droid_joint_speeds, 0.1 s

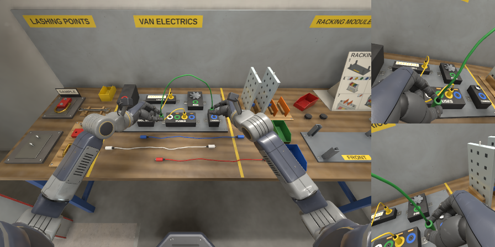R joints 51 39 -71 104 20 -53 83, 592 -115 153, 42 67 -62, 87 -50 5, 3, tips 14 34 124, 15 60 126, 6 45 64, -10 42 57, -22 41 52. L joints 58 40 -70 102 53 -50 50, 556 104 152, 16 -77 -62, -98 -17 -5, 4, tips 15 -33 125, 15 -59 127, 7 -45 64, -10 -43 57, -22 -41 52. Torso joints 555. Base. Head 0 49. Camera 111 0 613, 66 0 -75, 0 -100 0

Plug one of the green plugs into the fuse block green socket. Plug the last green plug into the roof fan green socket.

[0.00, 0.00, 0.00, 0.01, 0.00, 0.00, 0.00, 1.00, 0.000, 0.000, 0.000, 0.000, 0.000, 0.000, 0.000, 0.000, 0.000, 0.000, 0.000, 0.000, 0.000, 0.000, 0.000, 0.01, 0.00, 0.00, 0.01, 0.00, 0.00, 0.00, 1.00, 0.000, 0.000, 0.000, 0.000, 0.000, 0.000, 0.000, 0.000, 0.000, 0.000, 0.000, 0.000, 0.000, 0.000, 0.000, 0.000, 0.000, 0.000, 0.00, 0.00, 0.00]
